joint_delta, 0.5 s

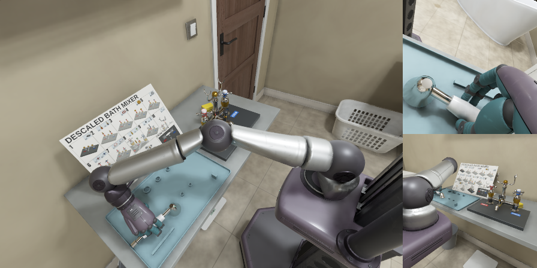R joints -29 80 58 33 -27 105 -112, 435 429 853, -2 -14 -99, -99 11 0, 25, tips 15 25 125, 24 65 125, 6 66 125, -10 41 66, -21 39 59. Torso joints 631. Base. Camera 121 470 1504, 50 -50 -71, -76 -65 -9

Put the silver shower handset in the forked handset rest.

R509486504513506499508481t503531489i498487496m499484494r500500494l501500496 B500500500
